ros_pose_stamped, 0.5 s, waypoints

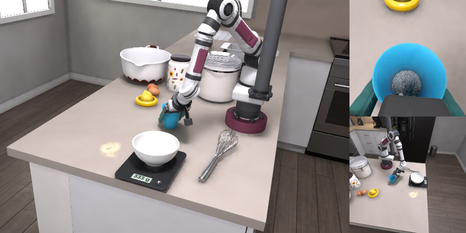R 283 156 29, 41 -49 -77, -77 -64 0, 68. Camera -86 1289 625, 27 -86 -44, -94 -33 8
pose: {position: {x: 0.2835, y: 0.1558, z: 0.0292}, orientation: {x: 0.852, y: -0.398, z: 0.310, w: 0.144}}
gripper: {position: 0.0678}

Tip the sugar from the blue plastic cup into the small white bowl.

pose: {position: {x: 0.2809, y: 0.1636, z: 0.0745}, orientation: {x: 0.852, y: -0.398, z: 0.310, w: 0.143}}
gripper: {position: 0.0579}
